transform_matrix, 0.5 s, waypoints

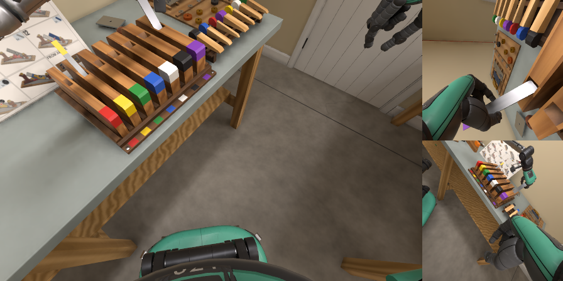R 471 -402 971, 1 0 -100, 34 94 0, 8, tips 15 30 125, 16 63 125, 6 44 74, -10 40 66, -22 39 60. L 776 92 943, 51 50 -70, -70 71 0, 12, tips 15 -28 125, 16 -66 126, 6 -44 66, -10 -42 59, -22 -40 53. Base. Camera 168 -11 1195, 47 -9 -88, -14 -99 3
right matrix: -0.939 0.345 0.009 0.471 0.345 0.939 -0.004 -0.402 -0.010 -0.001 -1.000 0.971; gripper: 0.008; thumb: 0.015 0.030 0.125; index: 0.016 0.063 0.125; middle: 0.006 0.044 0.074; ring: -0.010 0.040 0.066; little: -0.022 0.039 0.060
left matrix: -0.498 -0.702 0.509 0.776 -0.490 0.712 0.504 0.092 -0.716 0.002 -0.698 0.943; gripper: 0.012; thumb: 0.015 -0.028 0.125; index: 0.016 -0.066 0.126; middle: 0.006 -0.044 0.066; ring: -0.010 -0.042 0.059; little: -0.022 -0.040 0.053
base: 0.000 0.000 0.000

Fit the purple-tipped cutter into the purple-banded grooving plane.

right matrix: -0.939 0.345 0.010 0.471 0.345 0.939 -0.004 -0.402 -0.011 -0.001 -1.000 0.971; index: 0.015 0.063 0.125; little: -0.022 0.039 0.059
left matrix: -0.497 -0.703 0.509 0.767 -0.490 0.711 0.504 0.086 -0.716 0.001 -0.698 0.930; gripper: 0.000; thumb: 0.015 -0.034 0.123; index: 0.016 -0.059 0.124; ring: -0.011 -0.042 0.059; little: -0.021 -0.040 0.053
